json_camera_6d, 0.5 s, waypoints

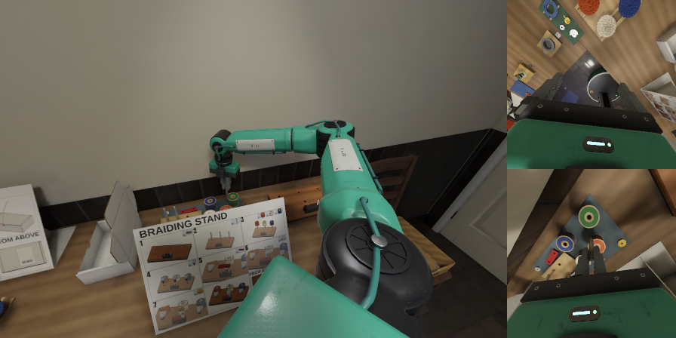R -114 73 826, -1 82 58, 95 19 -26, 9. L -657 261 163, 0 82 57, 60 -46 66, 110. Base. Head -53 35. Camera 685, 0 -82 -58
{"right": {"position": [-0.114, 0.073, 0.826], "rotation": [0.325, -0.545, 0.773, 0.946, 0.195, -0.260], "gripper": 0.009}, "left": {"position": [-0.657, 0.261, 0.163], "rotation": [-0.801, -0.344, 0.490, 0.599, -0.460, 0.655], "gripper": 0.110}, "base": [0.000, 0.000, 0.000], "head": [-0.927, 0.611]}

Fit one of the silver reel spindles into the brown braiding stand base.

{"right": {"position": [0.073, 0.031, 0.862], "rotation": [0.365, -0.535, 0.762, 0.931, 0.215, -0.295], "gripper": 0.000}, "left": {"position": [-0.657, 0.260, 0.163], "rotation": [-0.801, -0.345, 0.490, 0.599, -0.460, 0.656], "gripper": 0.110}, "base": [0.000, 0.000, 0.000], "head": [-0.926, 0.611]}
